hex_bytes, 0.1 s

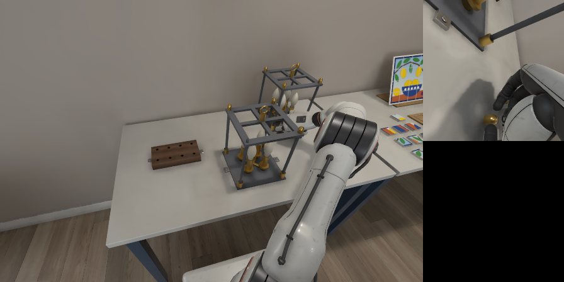R 399 666 760, 9 88 47, -96 -5 27, 16, tips 24 40 154, 24 93 157, 9 62 105, -14 57 94, -30 56 85. Base. Head -14 43. Camera 1497, 0 68 73, 100 0 0

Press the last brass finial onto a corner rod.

800800800800800800E2D800800800800800800800800800800800800800800800800800800800800
